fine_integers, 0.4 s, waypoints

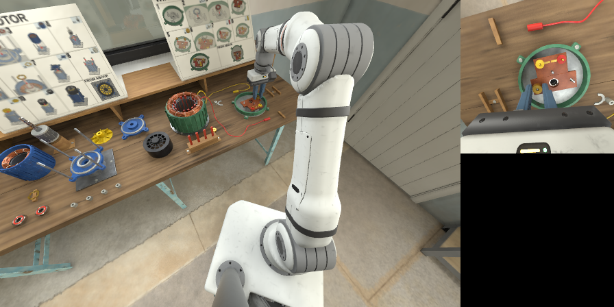R 624 226 848, -1 0 -100, -62 79 0, 21. Camera -10 170 1316, 51 16 -84, 29 -96 0
62406,22630,84840,10262,-29586,-10,2091

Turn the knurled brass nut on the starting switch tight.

62329,22616,84780,11107,-29292,87,3263
